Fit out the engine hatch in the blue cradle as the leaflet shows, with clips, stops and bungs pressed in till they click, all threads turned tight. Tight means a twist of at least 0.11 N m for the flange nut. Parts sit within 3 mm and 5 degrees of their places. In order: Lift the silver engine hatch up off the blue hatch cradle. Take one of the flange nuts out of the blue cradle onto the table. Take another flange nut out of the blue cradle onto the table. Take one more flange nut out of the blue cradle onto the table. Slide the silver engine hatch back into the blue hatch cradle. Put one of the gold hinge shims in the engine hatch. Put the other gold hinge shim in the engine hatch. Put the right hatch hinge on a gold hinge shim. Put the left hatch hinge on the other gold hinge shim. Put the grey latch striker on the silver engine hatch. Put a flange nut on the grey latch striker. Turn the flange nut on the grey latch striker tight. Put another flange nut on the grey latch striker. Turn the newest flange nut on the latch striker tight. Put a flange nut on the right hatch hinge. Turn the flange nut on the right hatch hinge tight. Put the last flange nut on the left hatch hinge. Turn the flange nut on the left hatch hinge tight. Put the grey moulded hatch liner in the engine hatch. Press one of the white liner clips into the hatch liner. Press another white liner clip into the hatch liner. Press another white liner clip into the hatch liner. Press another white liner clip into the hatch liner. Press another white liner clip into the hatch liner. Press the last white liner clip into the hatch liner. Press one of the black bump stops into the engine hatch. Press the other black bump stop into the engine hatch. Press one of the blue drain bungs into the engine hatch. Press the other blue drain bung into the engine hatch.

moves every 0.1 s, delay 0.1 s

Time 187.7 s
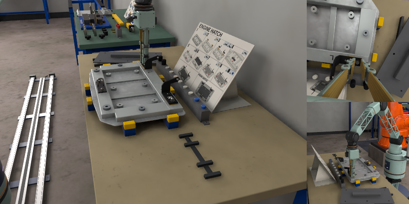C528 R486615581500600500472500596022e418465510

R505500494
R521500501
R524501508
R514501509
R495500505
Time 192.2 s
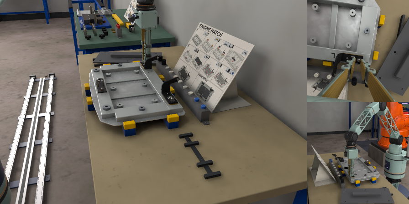C528 R492615582500600500472500596022e421467510

R479501498
R476499492
R486499491
R506500495
R522500501
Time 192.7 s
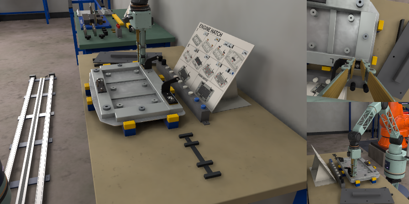C528 R486615580501600500472500596022e418464509

R523501506
R511502505
R498502503
R491502500
R491500498
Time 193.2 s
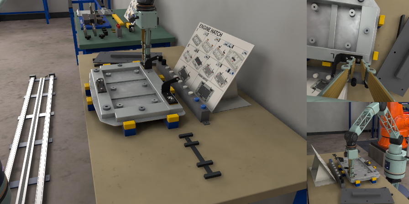C528 R490616582500600500472500596022e421468510

hold
hold
hold
R506499502
R512499504
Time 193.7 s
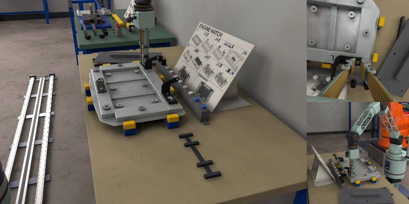C528 R489615581501600500472500596022e420467510

R510500505
R500500504
R485500500
R476500494
R480500491
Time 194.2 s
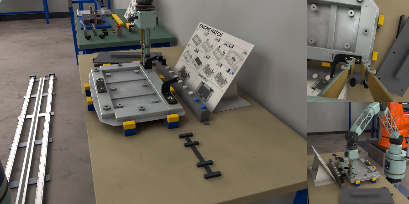C528 R487615581500600500472500596023e419466510

R494499491
R513499498
R524500505
R520503510
R505502509
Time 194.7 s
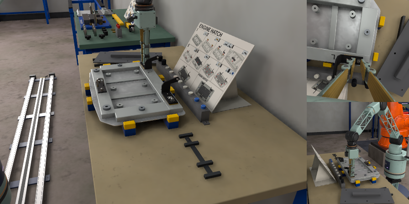C528 R491615581500600500472500596022e420466509

R486501503
R475499495
R480500491
R495500492
R514500497
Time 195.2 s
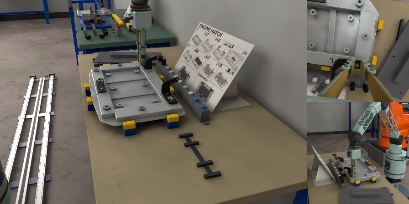C528 R485616580501600500472500596022e418465510

R524500505
R519501509
R505502509
R486501503
R476500495
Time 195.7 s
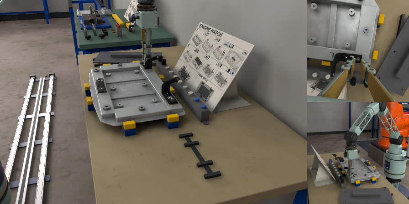C528 R490616582500600499472501596023e421468511

R480500491
R494501491
R514500497
R525500505
R520502510
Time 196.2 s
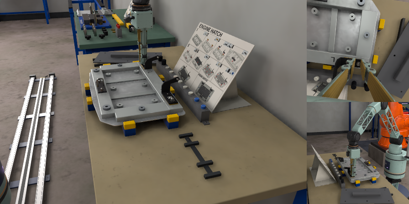C528 R488615580501600500472500596022e418465509

R505502509
R486501503
R476500495
R480501490
R494501491
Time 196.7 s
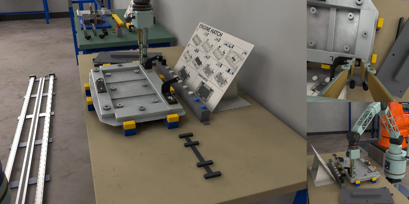C528 R485615581501600500472500596022e417464510

R514501497
R525500505
R519501506
R504501505
R493500501
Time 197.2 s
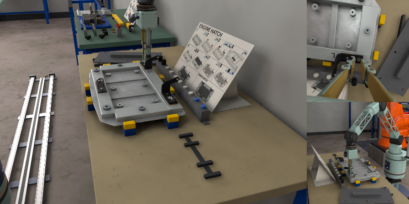C528 R491615581499600500472500596022e422468510

R490501499
R493500498
hold
hold
hold
R500499500500494501500
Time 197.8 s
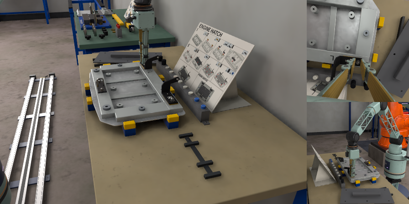C528 R488615581500600500472500596022e420466510

R500499500500490501478
R500499500500492500500
hold
R500500500500499500500
hold
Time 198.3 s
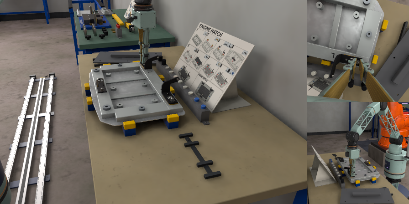C528 R488615581500600500462500593012e420466510

hold
hold
hold
R500500500500514500500
R500500500500527500500
R500500500500533500500
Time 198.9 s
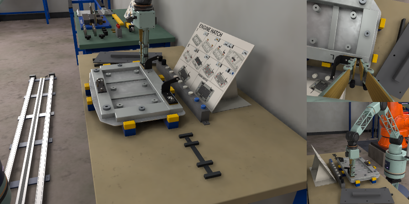C528 R488615581500600500474500597012e420466510

R500500500500534500500
R500500500500534500500
R500500500500532500500
R500500500500521500500
R500500501500509500500
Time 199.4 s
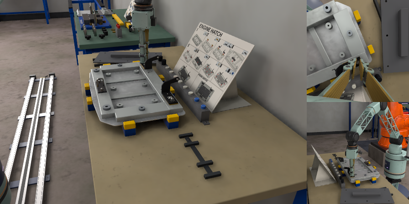C528 R488615581500600500532500595013e420466510

hold
hold
R500500500500501500510
R500500500500501500507
hold
hold
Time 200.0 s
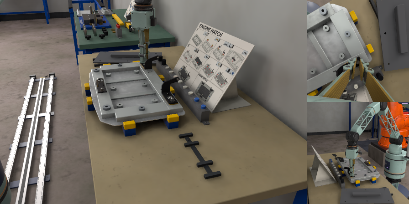C528 R488615581500600500534500594020e420466510

hold
hold
R500492500
R499483501500500500528
R498470505500499500500
R496464512500498500500
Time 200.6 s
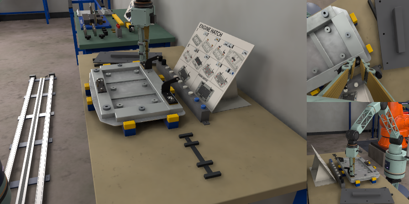C528 R488611581500600500534500594020e419465509

R490467524500496500500
R484479536500494500500
R479495549500492500500
R476508557500491500500
R475518561500490501500
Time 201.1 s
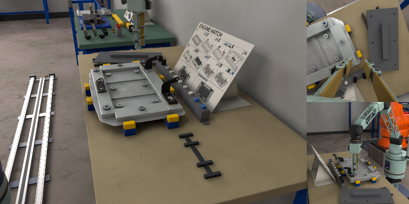C528 R481599598500600500525500597048e413464513

R475523561500491500500
R475525559501491500500
R475526557501491500500
R479524551502493500500
R482520543502495500500
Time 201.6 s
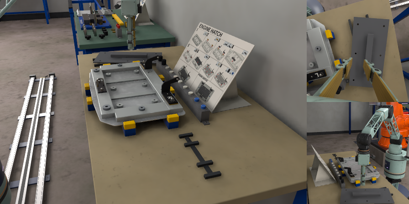C528 R468610628500600498509502600048e409482535

R487513530503496500500
R492509518
R497505508502499500500
hold
R500501501
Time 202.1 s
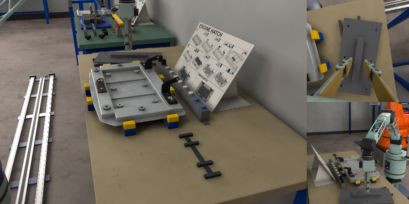C528 R464616639500600499504501600048e407492544

hold
hold
hold
R500508499
R500516499
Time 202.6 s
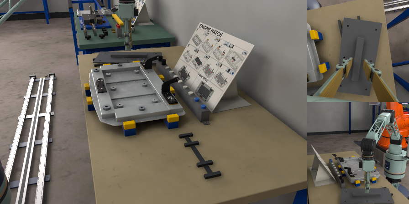C528 R463616639500600500504500600048e407492543

R500523499
R500523500
R500518500
R500512500
R500505499
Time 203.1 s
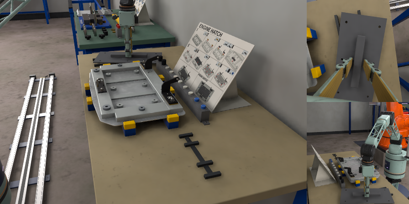C528 R463626639499600499504501600048e409496545

hold
hold
R500500501501500500475
hold
R500500500
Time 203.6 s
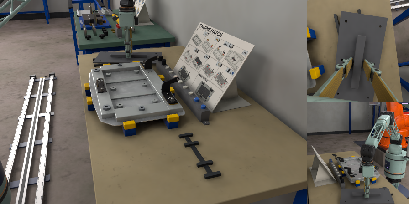C528 R464627639499600500504500600043e409496545

hold
hold
hold
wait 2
R500492500
R500482500
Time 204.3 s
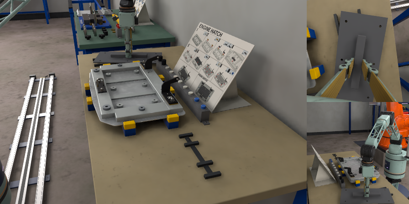C528 R464626639499600500504500600033e408495545

R500465500
R501451497499501500500
R501445480499505500500
R503449462499510500500
R504458447500515500500
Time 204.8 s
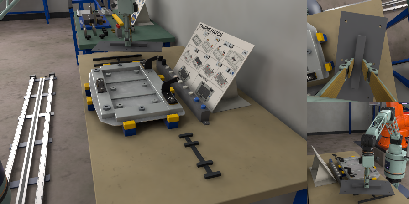C528 R464607634500600500509500600033e406486540

R505466440499517501500
R505476436499518502500
R506481435498518502500
R506485434497519501500
R506486434497519501500
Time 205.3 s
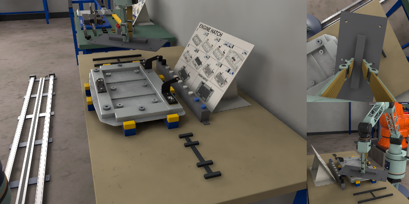C528 R467592599500600502543498590033e403457512

R506488434497519501500
R506487433498519501500
R506487433498520501500
R506487433498520501500
R506489434497520501500
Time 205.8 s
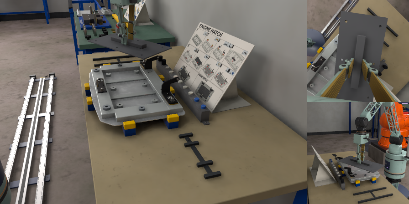C528 R469586569501600503569498572033e400444494

R506490433497521501500
R505494433497521501500
R505500434498521501500
R506511439498519500500
R505523446497517500500
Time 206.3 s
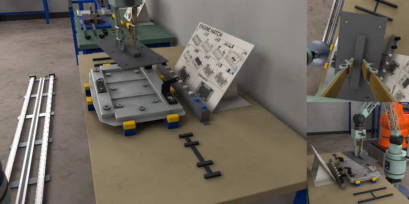C528 R473585532500600503592499539033e396432470

R504538463497512501500
R502549479497507500500
R501551492
R500546497
R500533500
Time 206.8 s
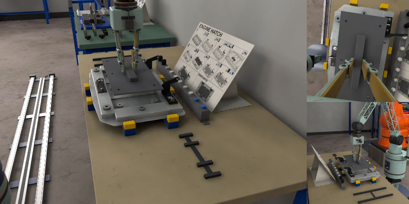C528 R473605521500600500596500528033e405436471

R500521500
R500508500
R500502500
hold
hold
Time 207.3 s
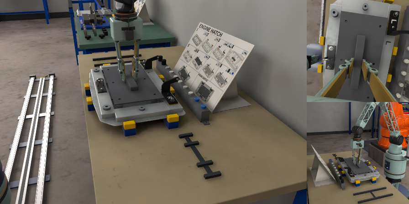C528 R474613521500600500596500528033e409440475

hold
R499502501501500501500
R499504502
R499507501501500501500
R500507500501500500500
R501505497
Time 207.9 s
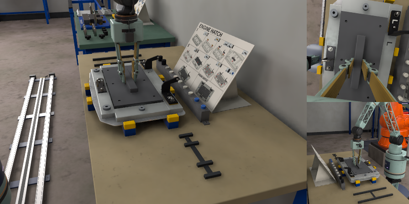C528 R473615521499600501596501528033e411441476

R501502496501500500500
R501501496
R501502498499500500500
R500502500
R499501500498500500500
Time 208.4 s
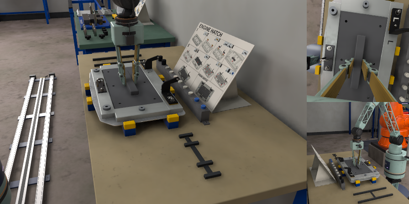C528 R474617520499600501596500528033e412442476

R499501501
hold
R500500501
R500500501500500500500
hold
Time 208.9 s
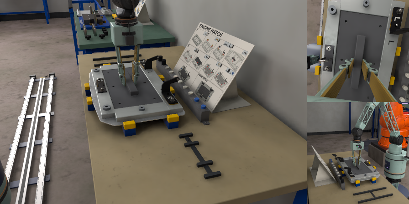C528 R474618521500600500596500528033e412442477

hold
R500501500500500500515
hold
hold
hold
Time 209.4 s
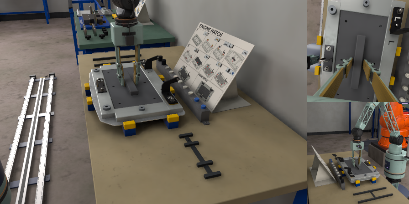C528 R473618521500600500596500528048e412442477

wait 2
R500492500
R500484500500500500484
R503471499500497500500
R508464498500493500500
R517461495500486500500
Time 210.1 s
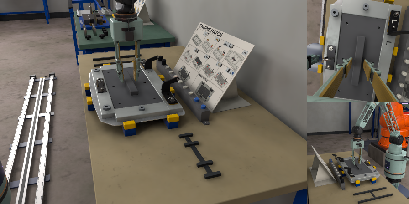C528 R474610520500600500595500531038e407438473

R525465492500479500500
R536472489499474501500
R542478488499472501500
R547484486499470500500
R548490485500470500500
